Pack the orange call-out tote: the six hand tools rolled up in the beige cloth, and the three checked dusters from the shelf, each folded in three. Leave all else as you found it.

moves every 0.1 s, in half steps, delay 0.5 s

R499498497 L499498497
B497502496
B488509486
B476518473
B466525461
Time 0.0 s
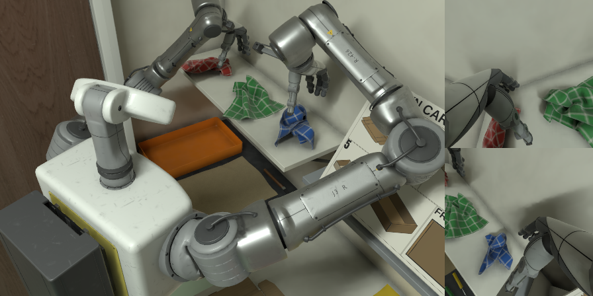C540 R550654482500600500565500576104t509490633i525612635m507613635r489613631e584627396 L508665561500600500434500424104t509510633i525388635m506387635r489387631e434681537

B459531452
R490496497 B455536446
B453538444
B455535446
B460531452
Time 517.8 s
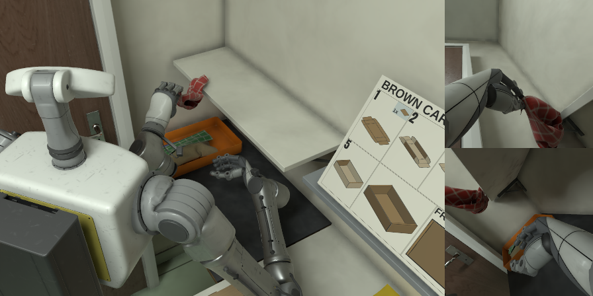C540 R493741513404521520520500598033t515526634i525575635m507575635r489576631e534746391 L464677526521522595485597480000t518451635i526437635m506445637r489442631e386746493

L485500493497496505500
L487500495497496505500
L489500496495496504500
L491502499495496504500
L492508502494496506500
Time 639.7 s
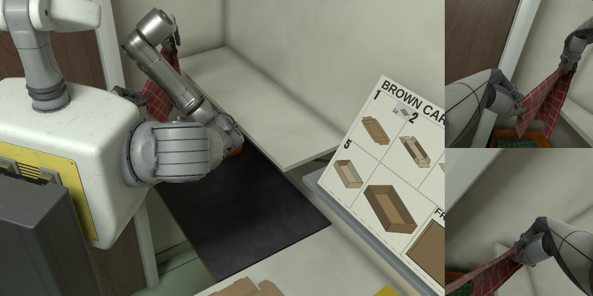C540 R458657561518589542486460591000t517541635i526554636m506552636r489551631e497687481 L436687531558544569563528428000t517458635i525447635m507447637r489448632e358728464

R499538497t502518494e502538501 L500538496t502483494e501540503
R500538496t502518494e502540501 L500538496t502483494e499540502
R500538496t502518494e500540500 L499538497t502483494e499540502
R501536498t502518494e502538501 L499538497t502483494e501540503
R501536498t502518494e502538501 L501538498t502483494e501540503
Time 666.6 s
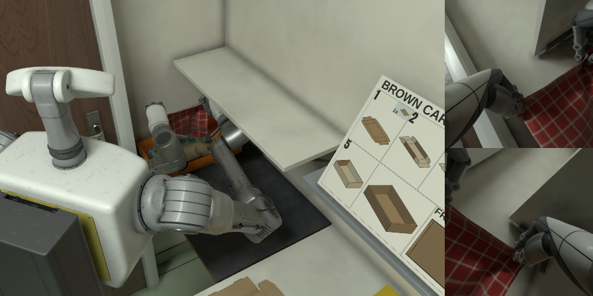C540 R481723585460543581481410539000t517541635i526554636m506552636r489551631e524735452 L440724562472563572523578442000t517458635i525447635m507447636r489449632e384749488

R499498497t502518494 Lt502483494
Rt502518494 L497498498t502483494
Rt502518494 Lt502483494
Rt502518494 Lt502483494
Rt502518494 Lt502483494
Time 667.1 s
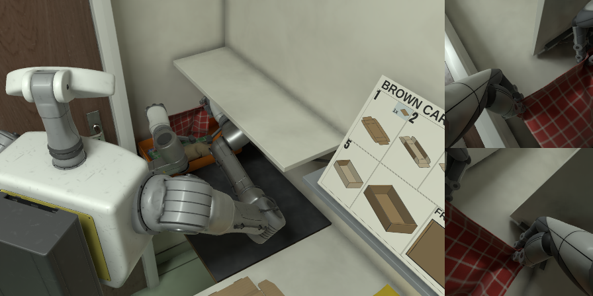C540 R482724584461547579480412542000t517541635i526554636m506552636r489551631e526735451 L441725560472564571524577440000t517458635i525447635m507447636r489449632e385750487

Rt502518494 Lt502483494
Rt502518494 Lt502483494
Rt502518494 Lt502483494
Rt502518494 Lt502483494
R499496497t502518494 Lt502483494
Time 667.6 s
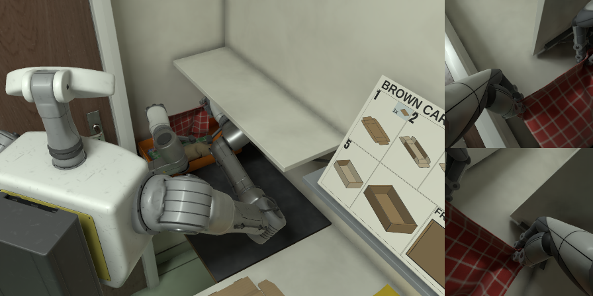C540 R482724584461547579480412542000t517541635i526554636m506552636r489551631e526735451 L441725560472564571524577440000t517458635i525447635m507447636r489449632e385750487

R499494497502500501500t502518494 Lt502483494
R499492497504500500500t502518494 L499496497502500501500t502483494
R498492499506500501500t502518494 Lt502483494
R498492499505500503500t502518494 Lt502483494
R498492496505500503500t502518494 L497496498t502483494
R498490496505500503500t502518494 L497496498502500501500t502483494
R499488497505500503500t502518494 L499496497t502483494
R499488497508500502500t502518494 L499496497502500501500t502483494
R499490497508500502500t502518494 Lt502483494
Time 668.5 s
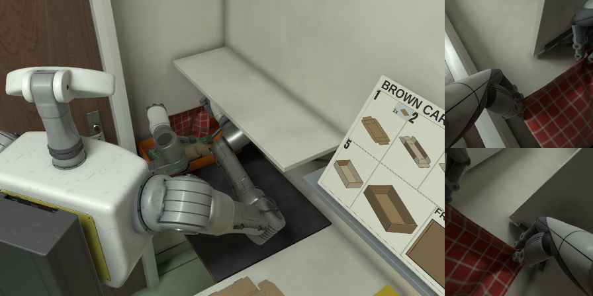C540 R482723584461544581481410539000t517541635i526554636m506552636r489551631e525736450 L441724560472564572524577441000t517458635i525447635m507447636r489449632e385750487

R499490497505500503500t502518494 Lt502483494
R497490498505500503500t502518494 L499496497502500501500t502483494
R497490498505500503500t502518494 Lt502483494
R499492497505500503500t502518494 Lt502483494
R499492497t502518494 L497498498t502483494
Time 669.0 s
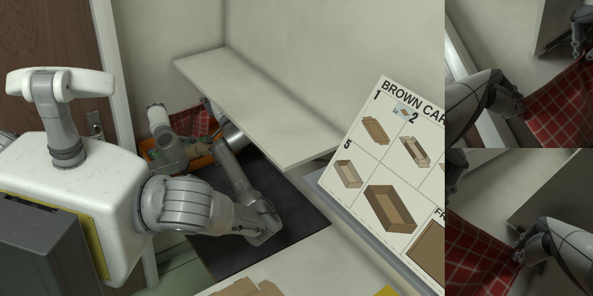C540 R482720584459539583483408535000t517541635i526554636m506552636r489551631e524737450 L441724560471563572523578442000t517458635i525447635m507447636r489449632e385749487

R499494497503500499500t502518494 Lt502483494
R498496499503500499500t502518494 Lt502483494
Rt502518494 Lt502483494
Rt502518494 Lt502483494
Rt502518494 Lt502483494
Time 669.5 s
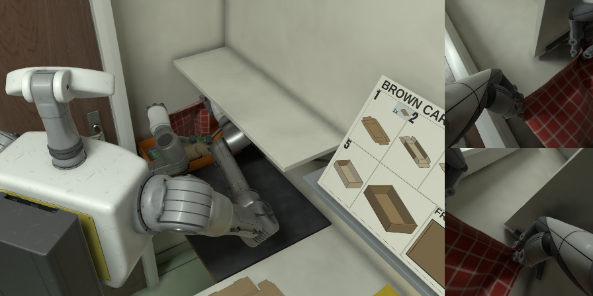C540 R482718583458533585486406530000t517541635i526554636m506552636r489551631e522738450 L441723560471562573523579442000t517458635i525447635m507447636r489449632e385749488

Rt502518494 Lt502483494
Rt502518494 Lt502483494
Rt502518494 Lt502483494
Rt502518494 Lt502483494
Rt502518494 Lt502483494
Rt502518494 Lt502483494
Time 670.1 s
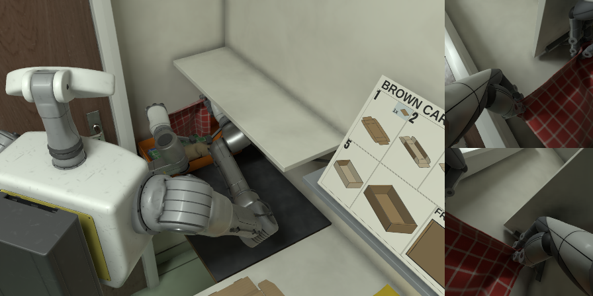C540 R482718584458532585486405529000t517541635i526554636m506552636r489551631e522738450 L441723560471562573523579442000t517458635i525447635m507447636r489449632e385749488

Rt502518494 Lt502483494
Rt502518494 Lt502483494
Rt502518494 Lt502483494
Rt502518494 Lt502483494
Rt502518494 Lt502483494
Rt502518494 Lt502483494
Rt502518494 Lt502483494
Rt502518494 Lt502483494
Rt502518494 Lt502483494
Rt502518494 Lt502483494
Rt502518494 Lt502483494
Rt502518494 Lt502483494
Rt502518494 Lt502483494
Rt502518494 Lt502483494
Rt502518494 Lt502483494
Rt502518494 Lt502483494
Rt502518494 Lt502483494
Rt502518494 Lt502483494
Rt502518494 Lt502483494
Rt502518494 Lt502483494
Rt502518494 Lt502483494
Rt502518494 Lt502483494
Rt502518494 Lt502483494
Rt502518494 Lt502483494
Rt502518494 Lt502483494
Rt502518494 L498496499502500501500t502483494
R497496501502498501500t502518494 L496494502t502483494
R495496504505498503500t502518494 L493492503503500499500t502483494
R493494508507498504500t502518494 L491490507504500500500t502483494
R492494509508498502500t502518494 L490488508t502483494
R492494509508498502500t502518494 L490486508503500502500t502483494
R492494509507498504500t502518494 L490486508505500503500t502483494
R494494510505498503500t502518494 L492486509506500501500t502483494e488490516
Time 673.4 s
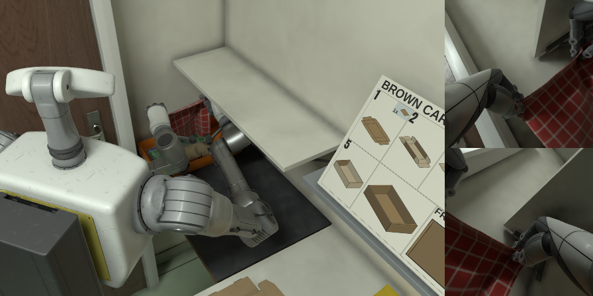C540 R482718584457531585486405528000t517541635i526554636m506552636r489551631e521738451 L441722561471561573522579443000t517458635i525447635m507447636r489449632e385749488

R494494510505498503500t502518494 L492488509504500500500t502483494
R491496511505498503500t502518494 L490490508503500502500t502483494
R491498511503500502500t502518494 L489490510t502483494
R491498511504500500500t502518494 L491490511t502483494
R492498509t502518494 L492492509t502483494
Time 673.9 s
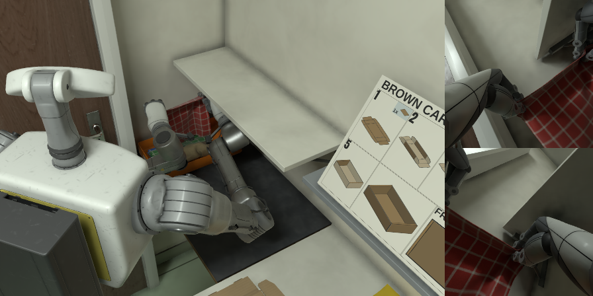C540 R480717587455524586489403522000t517541635i526554636m506552636r489551631e518737455 L439720564470558576521582446000t517458635i525447635m507447636r489449632e383748491

R491498511502500501500t502518494 L490494508503500499500t502483494
R490496513t502518494 L489494510t502483494
R490498513502502501500t502518494 L488494512t502483494
R491498511t502518494 L491494511t502483494
R493498512502500501500t502518494 L492494509502502501500t502483494
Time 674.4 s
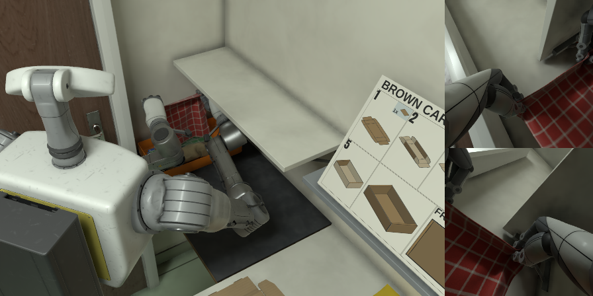C540 R478716590453520586490402517000t517541635i526554636m506552636r489551631e515735458 L437717567469556577521583448000t517458635i525447635m507447636r489449632e381746493

R492496514t502518494 L492494509t502483494
R490498513t502518494 L492494509t502483494
R491498511t502518494 L492496509t502483494
R493498508t502518494 L491496507t502483494
R493496508t502518494 L492496505t502483494
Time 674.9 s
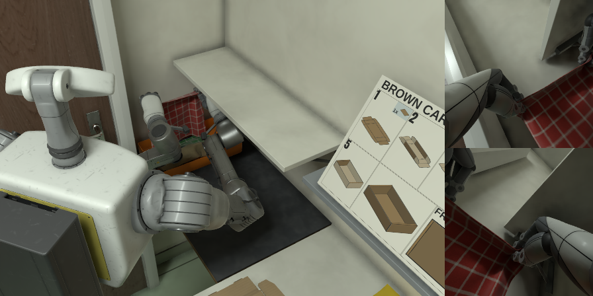C540 R476716594454519587491402516000t517541635i526554636m506552636r489551631e512734461 L435716570469555577521583449000t517458635i525447635m507447636r489449632e380746495

R493498508t502518494 L494498506t502483494
R493498508t502518494 L494498506t502483494
R494498506498500499500t502518494 L495498504t502483494
R496498507497500498500t502518494 L495500504t502483494
R496498507497500498500t502518494 L495500504t502483494
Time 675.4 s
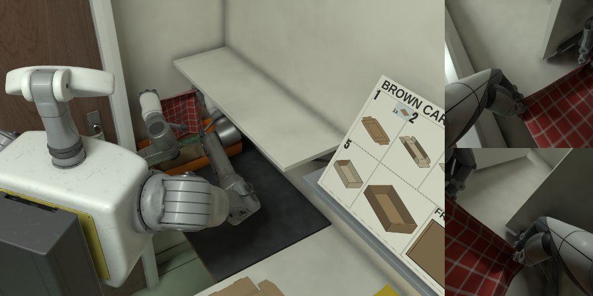C540 R474716598453518587492402516000t517541635i526554636m506552636r489551631e509732466 L433715573470555578520584449000t517458635i525447635m507447636r489449632e377745496

R495498504495500497500t502518494 L496500502t502483494
R496500502495500497500t502518494 L497500501t502483494
R496498502495500497500t502518494 L497500501t502483494
R497498501t502518494 Lt502483494
R498498499498500496500t502518494 L497500498t502483494
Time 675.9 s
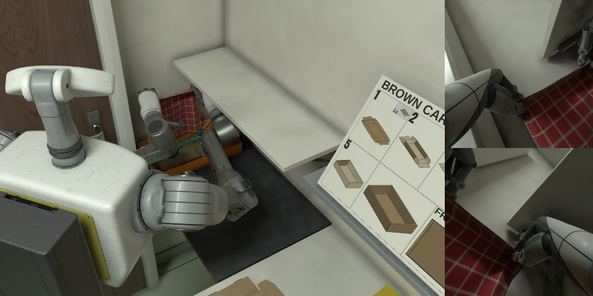C540 R473716600453519586491402517000t517541635i526554636m506552636r489551631e508730468 L432715575470555578520584449000t517458635i525447635m507447636r489449632e377745496

R500500500495502497500t502518494 L497502498t502483494
R500498500495502497500t502518494 L499502497t502483494
R499500497495500497500t502518494 L499502497t502483494
R499500497495500497500t502518494 L499504497497500501500t502483494
R499500497495500497500t502518494 L498504499t502483494
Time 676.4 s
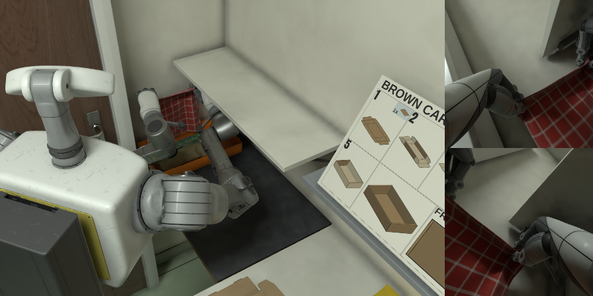C540 R472717602454524585489403521000t517541635i526554636m506552636r489551631e509729469 L431716576470555578520584449000t517458635i525447635m507447636r489449632e376745497

R499498497495500497500t502518494 L498502499t502483494
R500498500t502518494 L499502497t502483494
R498498499498500499500t502518494 Lt502483494
R499498497t502518494 Lt502483494
Rt502518494 Lt502483494
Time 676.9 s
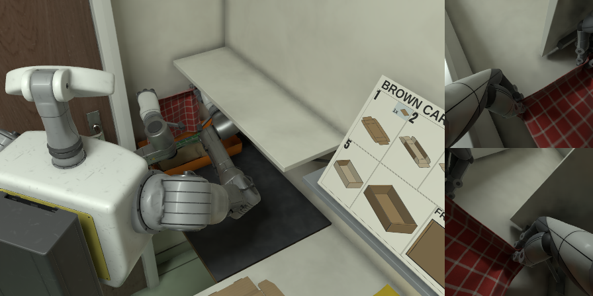C540 R472718602455530584486405526000t517541635i526554636m506552636r489551631e510729468 L431717576470555578520583448000t517458635i525447635m507447636r489449632e376745496

Rt502518494 Lt502483494
Rt502518494 Lt502483494
Rt502518494 Lt502483494
Rt502518494 Lt502483494
Rt502518494 Lt502483494
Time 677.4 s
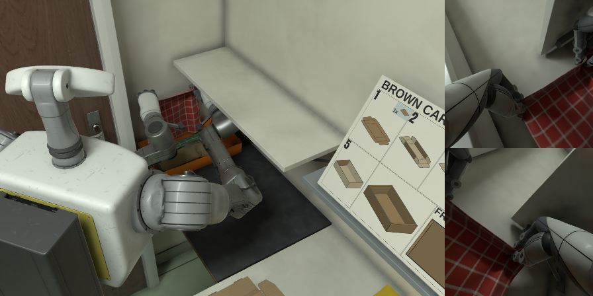C540 R472718602455532583485405529000t517541635i526554636m506552636r489551631e511728468 L431718576470556577520583448000t517458635i525447635m507447636r489449632e376745496

Rt502518494 Lt502483494
Rt502518494 Lt502483494
Rt502518494 Lt502483494
Rt502518494 Lt502483494
Rt502518494 Lt502483494
Rt502518494 Lt502483494
Rt502518494 Lt502483494
Rt502518494 Lt502483494
Rt502518494 Lt502483494
Rt502518494 Lt502483494
Rt502518494 Lt502483494
Rt502518494 Lt502483494
Rt502518494 Lt502483494
Rt502518494 Lt502483494
Rt502518494 Lt502483494
Rt502518494 Lt502483494
Rt502518494 Lt502483494
Rt502518494 Lt502483494
Rt502518494 Lt502483494
Rt502518494 Lt502483494
Rt502518494 Lt502483494
Rt502518494 Lt502483494
Rt502518494 Lt502483494
Rt502518494 Lt502483494
Rt502518494 Lt502483494
Rt502518494 Lt502483494
Rt502518494 Lt502483494
Rt502518494 Lt502483494
Rt502518494 Lt502483494
Rt502518494 Lt502483494
Rt502518494 Lt502483494
Rt502518494 Lt502483494
Rt502518494 Lt502483494
Rt502518494 Lt502483494
Rt502518494 Lt502483494
Rt502518494 Lt502483494
Rt502518494 Lt502483494
Rt502518494 Lt502483494
Rt502518494 Lt502483494
Rt502518494 Lt502483494
Rt502518494 Lt502483494
Rt502518494 Lt502483494
Rt502518494 Lt502483494
Rt502518494 Lt502483494
Rt502518494 Lt502483494
Rt502518494 Lt502483494
Rt502518494 Lt502483494
Rt502518494 Lt502483494
Rt502518494 Lt502483494
Rt502518494 Lt502483494
Rt502518494 Lt502483494
Rt502518494 Lt502483494
R499498497t502518494 Lt502483494
R500500496t502518494 Lt502483494
R501500494t502518494 L500500496t502483494
R501500494500502500500t502518494 Lt502483494
R501500494t502518494 L501500494t502483494
R501502494t502518494 L500500493t502483494
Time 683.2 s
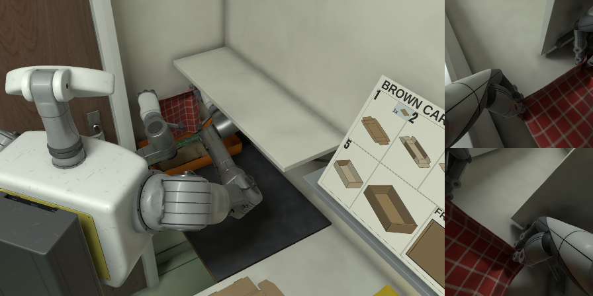C540 R472718602455532583485405529000t517541635i526554636m506552636r489551631e511728468 L431718576470556577520583448000t517458635i525447635m507447636r489449632e376745496

R504502493t502518494 L501500494t502483494
R504500493t502518494 L501498494t502483494
R503498490t502518494 L502498492498500499500t502483494
R503496490t502518494 L502498492t502483494
R504496489499502497500t502518494 L503498490t502483494
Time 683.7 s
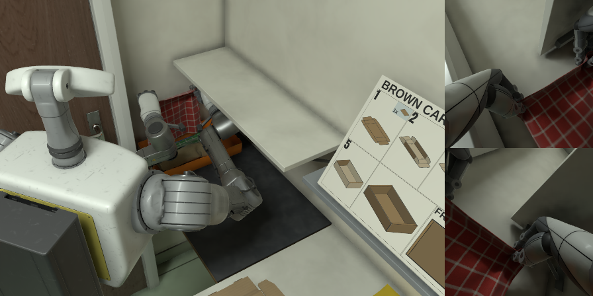C540 R472718601456532584485405529000t517541635i526554636m506552636r489551631e511729467 L431719576470556577520583448000t517458635i525447635m507447636r489449632e376746496

R504498489t502518494 L504498489t502483494e504498505
R504498489500500500500t502518494 L504498489t502483494
R506498490t502518494 L503498490498500499500t502483494
R506498490498500499500t502518494 L503498490t502483494
R505498487t502518494 L502498489t502483494
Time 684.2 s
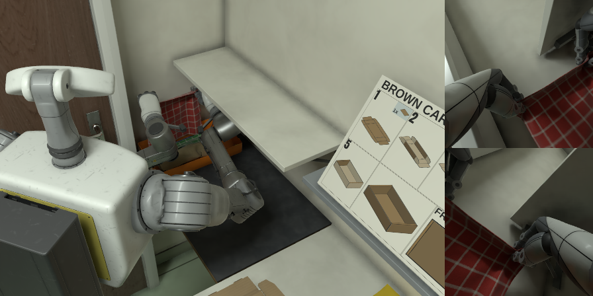C540 R473719599457533584485406529000t517541635i526554636m506552636r489551631e512731465 L432719574470556577520583448000t517458635i525447635m507447636r489449632e377746495

R505498487t502518494 L502498489t502483494
R504500489t502518494 L503500490498500499500t502483494
R503500490t502518494 L503500490t502483494
R506500490t502518494 L503500490t502483494
R506498490498500499500t502518494 L503500490t502483494
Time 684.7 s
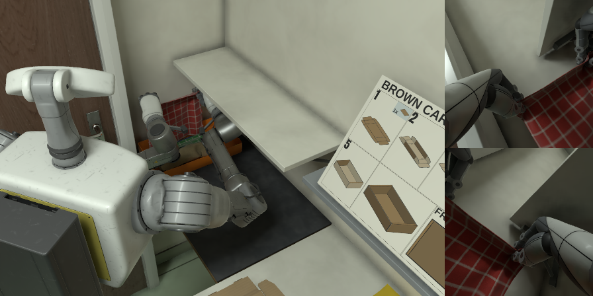C540 R475719597457534584484406530000t517541635i526554636m506552636r489551631e514732463 L434719572470557577521582447000t517458635i525447635m507447636r489449632e378746495

R504498489t502518494 L503502490t502483494
R504498489t502518494 L503502490498498499500t502483494
R504500489t502518494 L502502489t502483494
R504500489498500499500t502518494 L504500489498500499500t502483494
R504500489t502518494 L504500489t502483494
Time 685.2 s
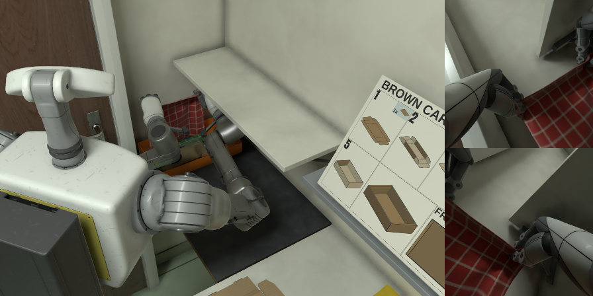C540 R476720594457534584484406531000t517541635i526554636m506552636r489551631e516733460 L435719570471558576521582446000t517458635i525447635m507447636r489449632e379747494

R504502489498500499500t502518494 L503500490t502483494
R503502490498500499500t502518494 L503502490498500499500t502483494
R503500490497500498500t502518494 L503502490t502483494
R504500489t502518494 L503502488497500501500t502483494
R504502489497500498500t502518494 L503502488497500501500t502483494
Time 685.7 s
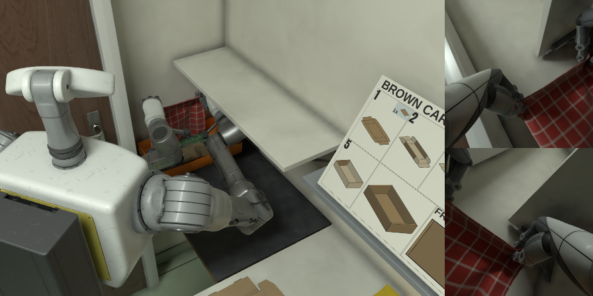C540 R478720591458536583484407532000t517541635i526554636m506552636r489551631e519734458 L436720568471559575522581445000t517458635i525447635m507447636r489449632e381747492

R503502490t502518494 L503502490498500499500t502483494
R502502492497498498500t502518494 L503502490498500499500t502483494
R504502493t502518494 L503504490498500499500t502483494
R505502491497500498500t502518494 L503504490498500499500t502483494
R503504490t502518494 L501502491498500499500t502483494
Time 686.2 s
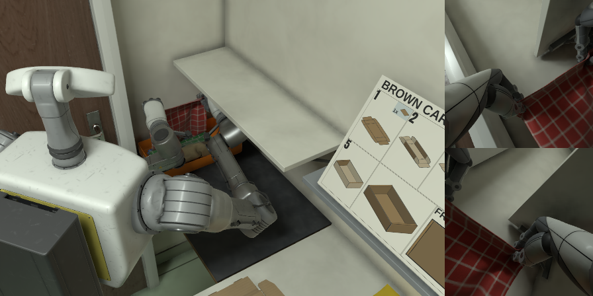C540 R479721589458538582483408534000t517541635i526554636m506552636r489551631e521735456 L437721566471560574522580444000t517458635i525447635m507447636r489449632e382748491

R502502489497500498500t502518494 L501502491498500499500t502483494
R503502490497500498500t502518494 L503504490498500499500t502483494
R503502490497500498500t502518494 L503504490498500499500t502483494
R502504492497500498500t502518494 L502504492498500499500t502483494
R501502494497500498500t502518494 L501504491498500499500t502483494
